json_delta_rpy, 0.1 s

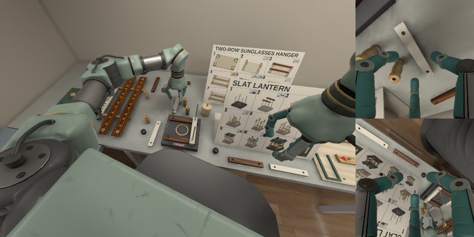R 331 -150 1070, 0 0 -100, -30 96 0, 48, tips 0 -32 147, 28 16 147, -28 16 147. L 563 245 854, 0 0 -100, -20 98 0, 64, tips 0 40 147, 35 -20 146, -35 -20 147. Base. Head 24 54. Camera 93 31 1377, 53 24 -81, 41 -91 0

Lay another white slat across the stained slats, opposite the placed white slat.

{"left": {"position": {"x": -0.8, "y": -0.6, "z": -7.6}, "grip": 0.38, "thumb": {"thumb_x": 0.0, "thumb_y": -1.7, "thumb_z": 0.0}, "middle": {"middle_x": 1.4, "middle_y": 0.3, "middle_z": 0.0}}}
